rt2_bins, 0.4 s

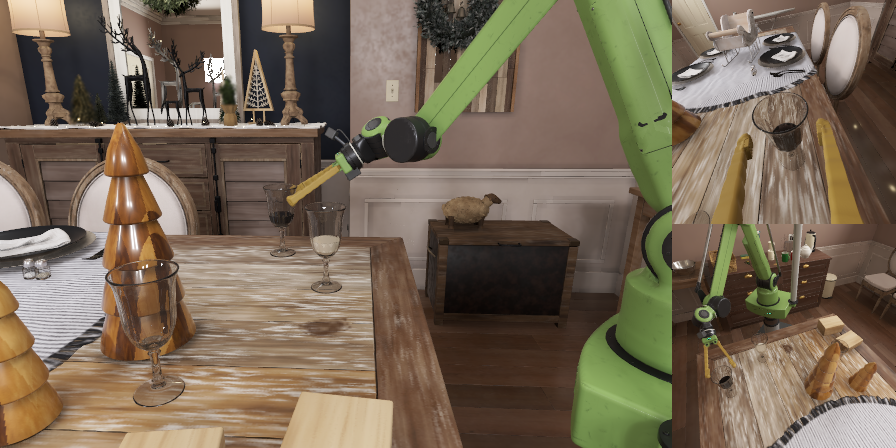R 818 153 154, 55 63 -55, 76 -65 1, 96. Camera -39 771 377, 72 -64 -27, -66 -75 -1

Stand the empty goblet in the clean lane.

0 79 109 174 129 129 128 0
